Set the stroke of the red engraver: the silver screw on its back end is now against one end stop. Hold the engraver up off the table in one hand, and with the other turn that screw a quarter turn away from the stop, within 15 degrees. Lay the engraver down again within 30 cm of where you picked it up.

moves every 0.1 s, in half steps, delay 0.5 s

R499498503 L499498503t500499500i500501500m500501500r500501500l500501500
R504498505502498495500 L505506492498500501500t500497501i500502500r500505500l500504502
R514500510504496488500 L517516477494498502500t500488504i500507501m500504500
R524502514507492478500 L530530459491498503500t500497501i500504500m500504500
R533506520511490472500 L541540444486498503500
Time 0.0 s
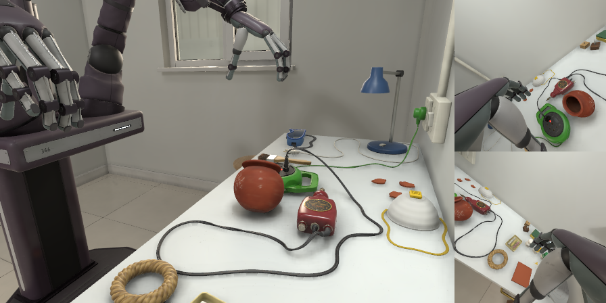C518 R436518347500600500589500455114t515476637i521609641m504609641r487610636l472611618e345420405 L514514443500600500411500545114t515524637i521391641m504391641r487390636l472389618e429422517

R538506522512488468500 L549546435484498504500
R541506523513486465500 L551550430482496504500
R543506525512486464500e505522456 L553552425482496504500
R546506528515486460500 L556556422481496505500
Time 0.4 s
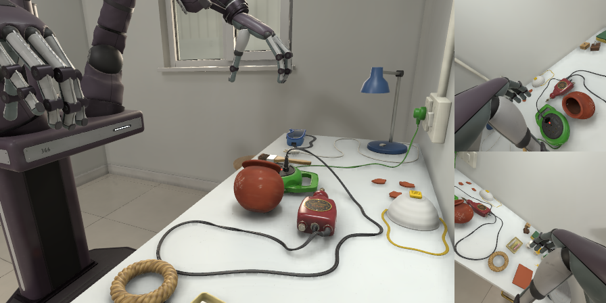C518 R439518349505600502590496457114t515476637i521609641m504609641r487610636l472611618e346420405 L516516440499600498410500544106t515516640i521396641m504394640r487395636l472393620e431424513

R551506528516484456500 L561560416481496505500
R555506529517484453500 L563566415479496506500
R557506528517484453500 L560572414481496505500
R555506527517484453500 L553582419482496504500
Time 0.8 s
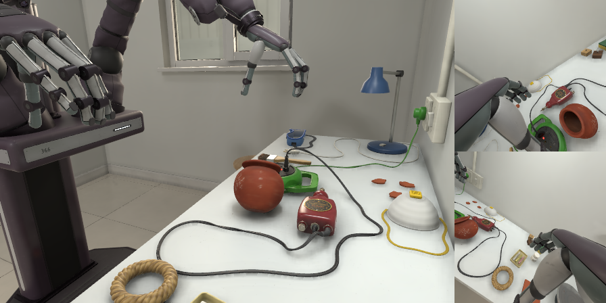C518 R446519352522597509591482463114t515476637i521609641m504609641r487610636l472611618e347422401 L524524428496599489410501543109t515520639i521396641m504395640r487395636l472393620e440431504

R555508527517484453500 L546590423484496502500
R552508526517484453500 L535594434487496500500
R550510526516484458500 L527592445489498500500
R543508525515486460500 L518582457494498500500
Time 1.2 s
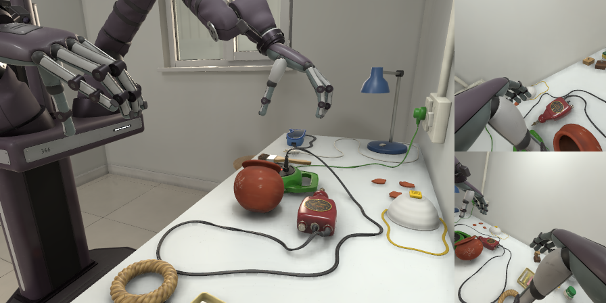C518 R456521357543588520588464469114t515476637i521609641m504609641r487610636l472611618e347429390 L534535413493597479409502541110t515520639i521396641m504395640r487395636l472393620e451444495

R538508522513488465500 L513572465494498500500
R533506520511492472500 L509560473
R525506516509494478500 L505548479
R517502511505496485500 L504530488
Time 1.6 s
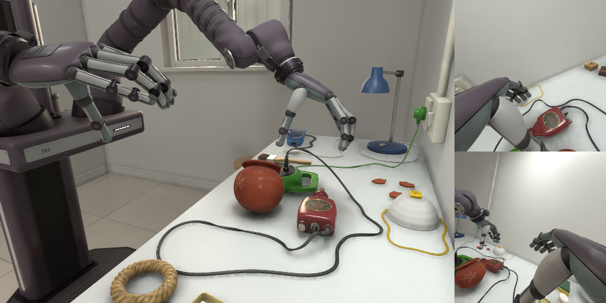C518 R466522362561573532579446472114t515476637i521609641m504609641r487610636l472611618e347441375 L540550401491596472408503539110t515520639i521396641m504395640r487395636l472393620e458460485

R507502508
hold
R500498504
hold
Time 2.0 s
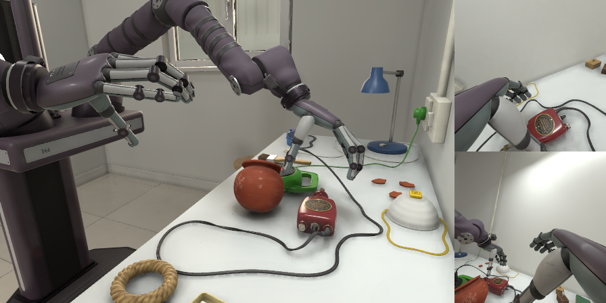C518 R472522365569560539572436473114t515476637i521609641m504609641r487610636l472611618e348450368 L542560395491595469408504538110t515520639i521396641m504395640r487395636l472393620e460468481

hold
hold
hold
R498496505 L497496503
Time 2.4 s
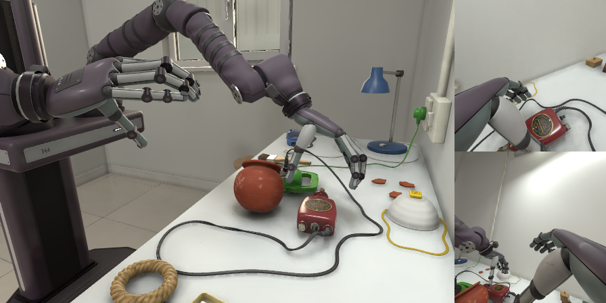C518 R473522366572556541569433473114t515476637i521609641m504609641r487610636l472611618e348455364 L543563394491595469408504538110t515520639i521396641m504395640r487395636l472393620e460472478

R498496507
L498496505
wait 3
L497516499t500496501i500505500m500505500r500505500l501503501
L496536495t500493501l501506501
L493556494i500505500m500505500r500505500
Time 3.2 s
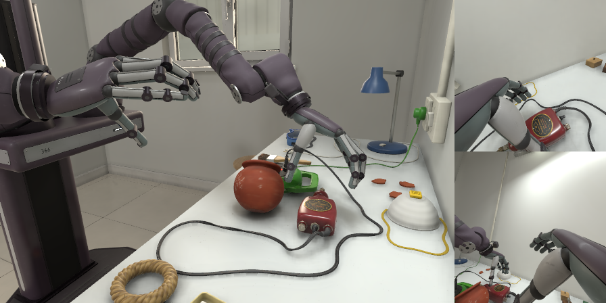C518 R473522366572556541569433473114t515476637i521609641m504609641r487610636l472611618e348454365 L542562394491595469408504538110t515520639i521396641m504395640r487395636l472393620e460472478

L495562491t500495500i500505500m500505500r500505500l500504499
L495562493t500496500i500505500m500505500r500505500l500503499
L495558493t500496500i500505500m500505500r500505500l500504500
L496550495t500496500i500505500m500505500r500505500l500505500
L496540495t500496500i500505500m500505500r500505500l500505500
